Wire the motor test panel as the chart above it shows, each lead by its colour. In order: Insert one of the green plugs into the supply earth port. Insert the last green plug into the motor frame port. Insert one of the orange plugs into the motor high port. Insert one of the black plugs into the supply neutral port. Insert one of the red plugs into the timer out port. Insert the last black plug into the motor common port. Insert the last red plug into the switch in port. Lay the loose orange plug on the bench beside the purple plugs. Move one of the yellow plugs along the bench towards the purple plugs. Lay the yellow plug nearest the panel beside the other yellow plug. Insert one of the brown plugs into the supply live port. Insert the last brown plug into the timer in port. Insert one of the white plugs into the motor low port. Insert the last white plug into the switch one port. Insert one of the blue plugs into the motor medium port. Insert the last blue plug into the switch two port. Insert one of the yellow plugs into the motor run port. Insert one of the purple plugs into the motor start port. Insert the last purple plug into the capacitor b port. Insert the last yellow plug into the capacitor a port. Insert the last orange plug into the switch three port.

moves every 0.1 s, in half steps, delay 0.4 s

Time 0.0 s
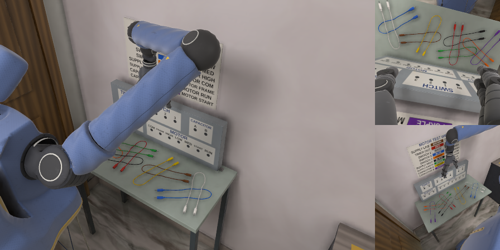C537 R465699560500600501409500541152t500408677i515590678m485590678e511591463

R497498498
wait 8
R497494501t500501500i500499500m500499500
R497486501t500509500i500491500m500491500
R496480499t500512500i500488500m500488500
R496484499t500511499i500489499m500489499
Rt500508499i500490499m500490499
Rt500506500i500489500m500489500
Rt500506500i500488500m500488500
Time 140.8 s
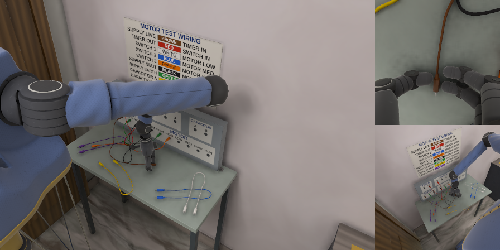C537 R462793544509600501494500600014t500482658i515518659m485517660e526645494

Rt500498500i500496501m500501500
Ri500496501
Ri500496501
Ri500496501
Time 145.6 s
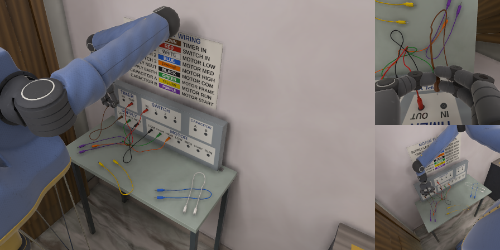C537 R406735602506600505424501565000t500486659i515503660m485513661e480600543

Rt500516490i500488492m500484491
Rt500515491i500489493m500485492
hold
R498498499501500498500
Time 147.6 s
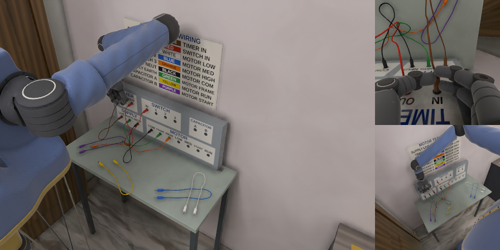C537 R414740615506600507422500562000t500486659i515503660m485513661e480607543

hold
hold
R508496513
hold
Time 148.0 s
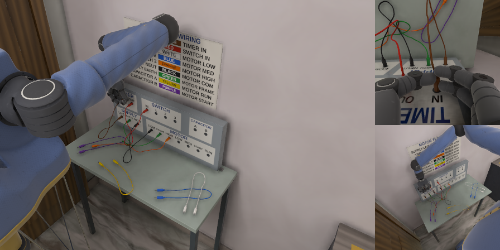C537 R414741615506600507422500562000t500486659i515503660m485513661e480607544

hold
R504496508
R501498503t500516489i500490492m500485491
R499498502t500505495i500503497m500495495
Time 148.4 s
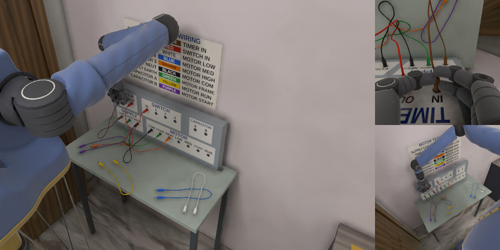C537 R414741615506600508422500562000t500486659i515503660m485513661e480607544

R498496499t500495500i500514500m500504499
Rt500493500i500515500m500506499
R497492501t500493501i500513501m500506500
R495480497t500496500i500506501m500505500
R493466488t500498500i500503501m500506500e503478495
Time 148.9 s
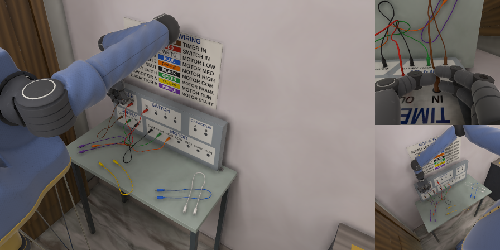C537 R414741615506600508422500562002t500485658i515506659m485514661e480607543

R495460468500496500500t500498500i500502500m500506500e515470486
R500462444500490500500m500502500e529474476
R505476414500482500500m500499500e548480462
R513488393499476502500e556482453
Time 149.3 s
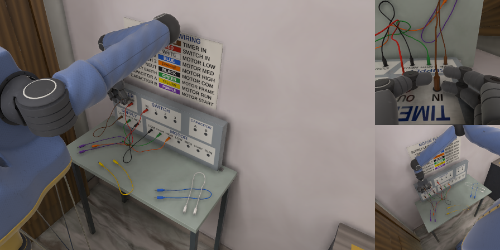C537 R414738614506600508422500562019t500479658i515520660m485520660e481604543

R518498384497470501500e562490448
R526502387498462499500e566496443
R534510393500452500500e568500435
R547518396499442502500e574504424
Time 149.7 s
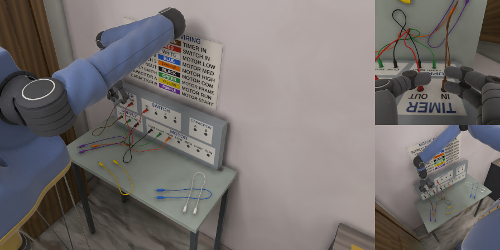C537 R415732600505599509416499554023t500477659i515521660m485523660e491598535

R557522406497436501500e580510414
R563526415497430501500e578514410
R563530422499428502500e572514409
R562530426499430502500e565512409
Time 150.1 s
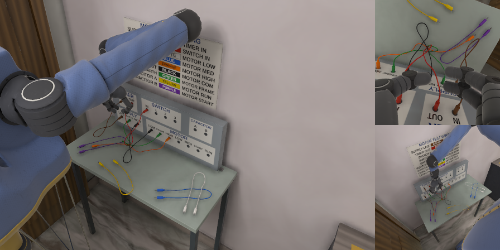C537 R423734575502599511403500524022t500477659i515522660m485522660e506596520

R561528425499430502500
R562526424500428500500
R562528424500430500500e549516407
R564528425499430502500e542510410
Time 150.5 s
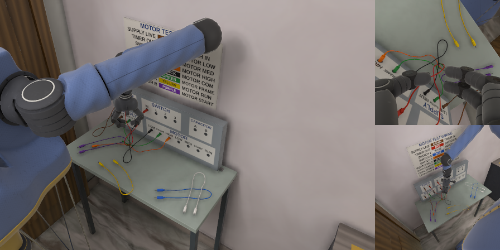C537 R436739559497599510403499477022t500477659i515522660m485522660e519598506

R565528426499428502500e539508411
R562528426500428500500e534514414
R560528427500430500500e535544403
R560526430498432499500e539570386
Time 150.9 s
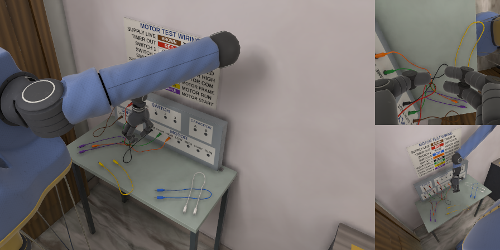C537 R452747540491599506433499426022t500477659i515522660m485522660e534602481

R561526428501432498500e531578383
R562528426501430498500e524574383
R562530424498430499500
R562530424498428499500
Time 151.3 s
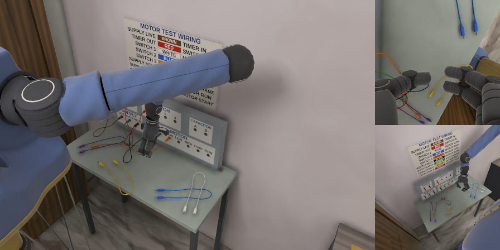C537 R467754524489599500482498402022t500477659i515522660m485522660e542610459

R561526428499428497500
R560528427499430497500
R561528425501428498500
R562530424501428498500
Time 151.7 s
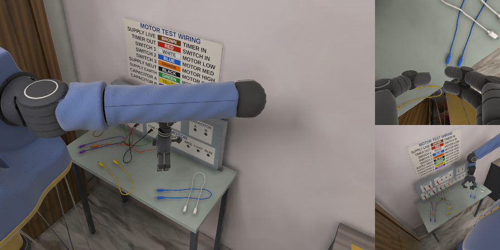C537 R482761507491599494535497406022t500477659i515522660m485522660e546621437

R558534429499434497500e492546405
R554542435499440497500e492540419
R546560444499448497500e492532451
R524566468501470498500e496524488
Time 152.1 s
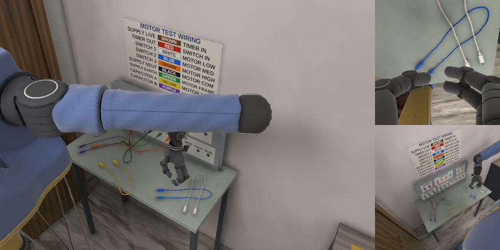C537 R497768490496599490579497439022t500477659i515522660m485522660e547623420

R507554490500486500500e498526511
R501540498e497528508
R497520501501500498500e499518494
R497504498
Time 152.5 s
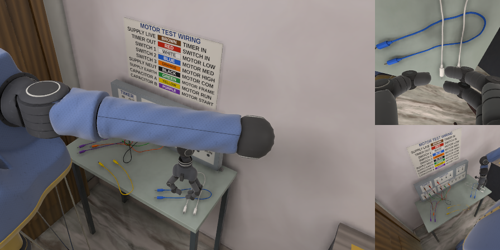C537 R508779478501599489597496474022t500477659i515522660m485522660e546630410

hold
hold
R499510494499502494500
R501522491498502492500
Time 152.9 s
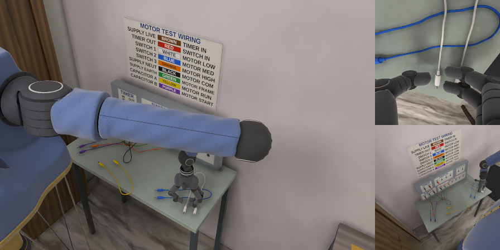C537 R509787477502599489597496478022t500477659i515522660m485522660e546634411

R499524494
R497520498499500497500
R498512499
hold
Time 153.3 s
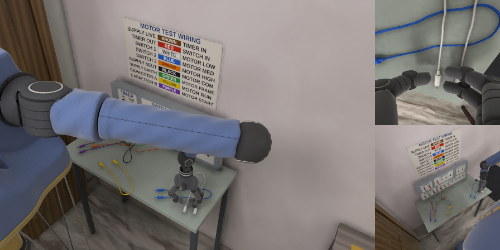C537 R509789476504599489597493477022t500477659i515522660m485522660e546635413

Rt500504501i500496500m500496500
Ri500495500m500495500
Rt500504500i500495500m500495500
Rt500503500i500495500m500495500
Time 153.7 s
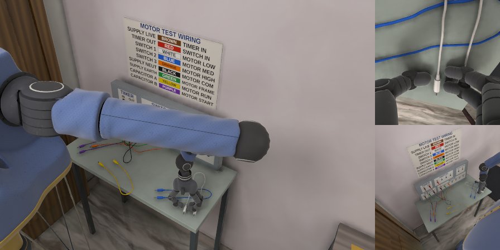C537 R509793476506599488597492477022t500477658i515522660m485522660e546637415

Rt500503500i500495500m500496500
Rt500503500i500495500m500496500
Rt500503500i500495500m500496501
Rt500504500i500495500m500500501
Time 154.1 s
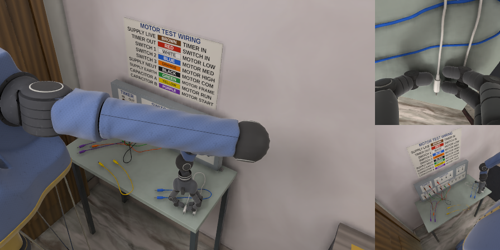C537 R509793476506599488597491477013t500481658i515517660m485517660e546637415

Rt500499500i500495500m500502500
Rt500498500i500495500
Ri500495500
Ri500495500
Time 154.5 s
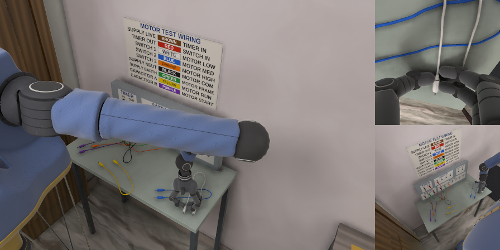C537 R509793476506599488597491477005t500484659i515511660m485512660e546637415

Rt500504499i500499499m500498500
Ri500499499
R496498499t500505498
R497490498i500498499m500497499
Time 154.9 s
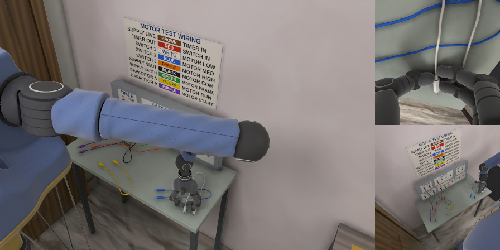C537 R509793476506599488597491477005t500483658i515506660m485514659e546637415

R497480498t500504498m500496498
R498468499t500505498i500497498m500495498
R498462499
R496462499t500506497i500496498m500495498
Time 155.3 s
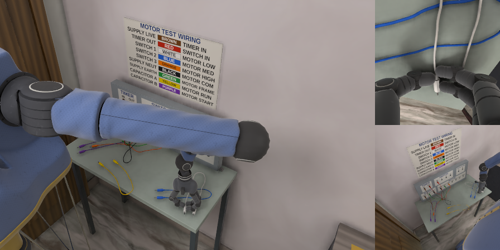C537 R509793476506599488597491477002t500485658i515506660m485514660e546637414

R497468501m500494497
R498480499t500507497i500495498
Rm500493497
Rt500507496
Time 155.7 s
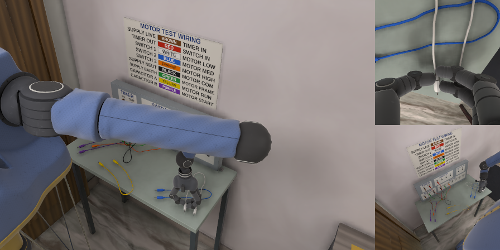C537 R509786476506599488597492477002t500486658i515506660m485514660e545634410

Rt500508495i500494496m500492496
R497494501500502500500t500509495i500493496m500491496
R494482508500510500500
R493468517500522500500t500510494i500493496m500490495
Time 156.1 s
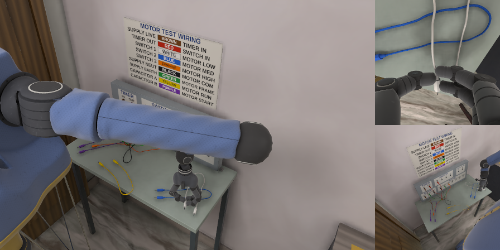C537 R509783476506599488597492477001t500486659i515505660m485514661e545633409

R489448527500538500500i500492496e503480507
R487432537499554502500t500511494m500489495
R484432548499564502500t500511493i500492495
R483444549499570502500t500512493i500491495m500488494
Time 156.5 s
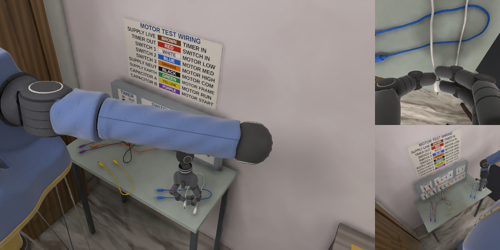C537 R509781477505599488595492471000t500486659i515505660m485514661e546633410

R482460551499574502500t500513492i500491494
R484476552499574502500i500490494
R484490552501572503500t500514491m500487493e503498521
R482496551502574501500
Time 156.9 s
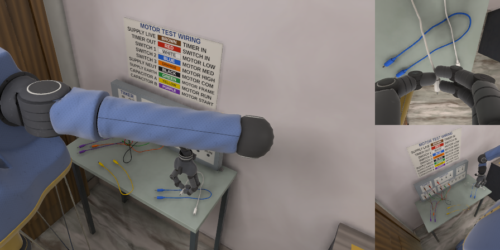C537 R506768486499599488575493434000t500486659i515504660m485514661e546629413

R482498551502574501500
R481500550502574501500t500515490i500489493m500486492
R481500550503574499500
R482500551503572499500e500506517
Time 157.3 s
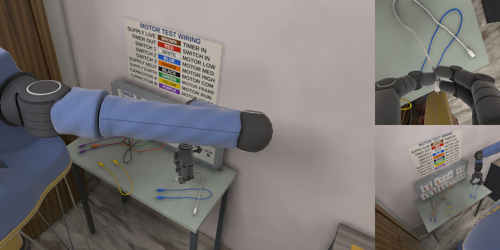C537 R502764498491599491527494404000t500486659i515504660m485514661e546629418

R482500551502574501500t500516490i500488493m500485492e500506522
R482500551503574499500e499510519
R481500550503574499500t500517489i500488492m500484491e499512519
R481500550501574498500t500518488i500487492m500484491e500514524
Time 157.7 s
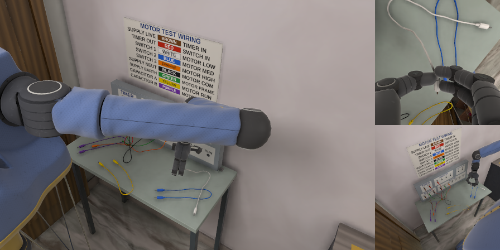C537 R498764509488599498471495404000t500486659i515504660m485514661e546631423

R481500550501574498500e499512533
R479500551501574498500t500519487i500486491m500483490
R479500551501574498500
R481500550501572498500
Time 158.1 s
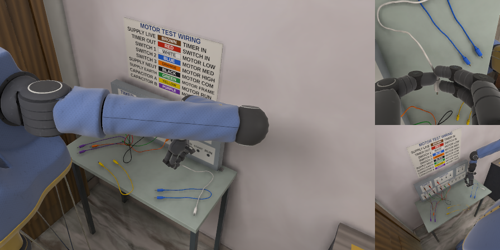C537 R495765521489599506424496435000t500487659i515503660m485514661e546633430

R479500551502574497500t500520486i500485490m500481490
R478500553502574497500e489516565
R481502550499572497500e488514571
R484502552499570497500e484512576
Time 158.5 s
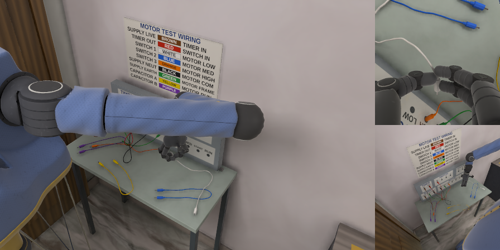C537 R491766533496599511401497487000t500487659i515503660m485514661e545636440

R496512553499554497500
R507518553500536500500t500521485m500481488
R513520541500518500500
R515516527501506498500
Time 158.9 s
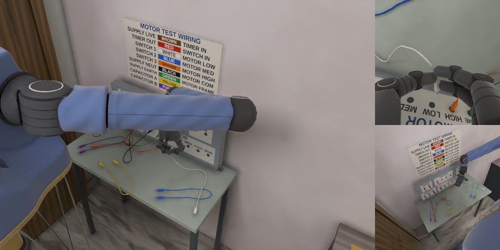C537 R487767545505599512409499542000t500487659i515503660m485514661e542640457

R508510513
Rt500518487i500487491m500483490
Rt500516490i500489493m500485492
hold
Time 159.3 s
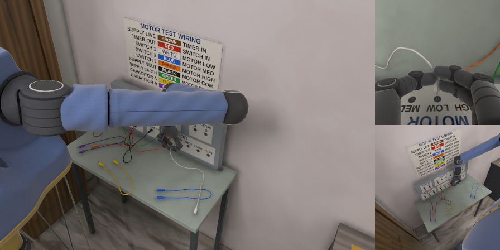C537 R489771555508599510421500562000t500487660i515503660m485514661e539643465

R497496501
R499494504501498498500
R502492508502498497500
R502496508
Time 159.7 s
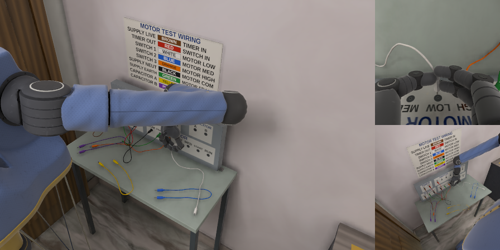C537 R490772556508599511421500562000t500487660i515503660m485513662e539643466

R503500507501500498500
R503502507
R503504509
R505502511
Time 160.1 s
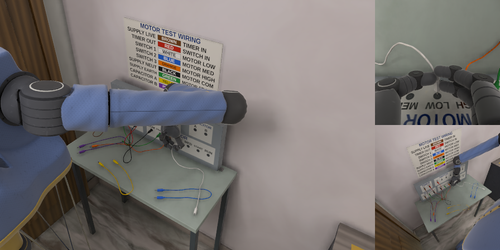C537 R491772558509599512421500561000t500487660i515503660m485514662e539643466

R505496511
R505494513t500518488i500487492m500483491
R509494516t500520486i500486490m500482489
R509494516t500521484i500484489m500480488
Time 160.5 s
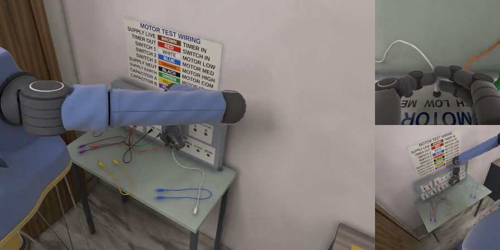C537 R492773560510599512421500561000t500487660i515503660m485513662e538644467

R509494518
R508496517
hold
hold
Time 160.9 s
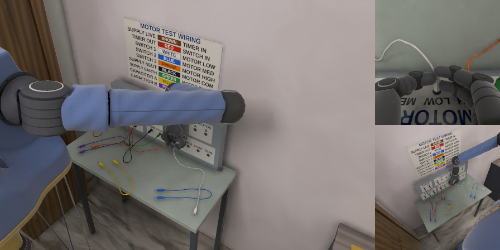C537 R493773561509599512421500561000t500487660i515503660m485513662e538644468

hold
hold
hold
hold
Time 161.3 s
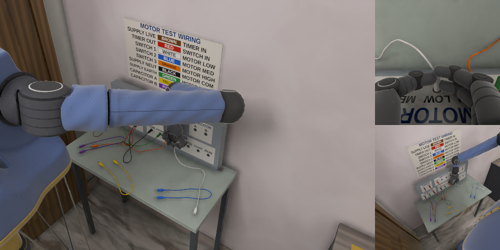C537 R494773562510599512421500561000t500487660i515502660m485513662e538644469

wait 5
R502494508t500520486i500486490m500482489
R499496504t500512491i500496495m500489493
R497496501t500499498i500510499m500500497
R496496499t500493500i500514500m500505499
Rt500492500i500515500m500506499e502492501
R496492499t500492500i500510501
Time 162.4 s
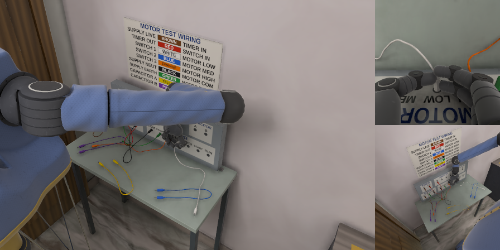C537 R494773562510599512421500561000t500487660i515503660m485513662e538644469

R493478495t500497500i500504501m500502500
R493464488t500498499i500503500m500502500
R491460470500494500500t500499500m500502500
R487464445500484500500i500502500m500502500
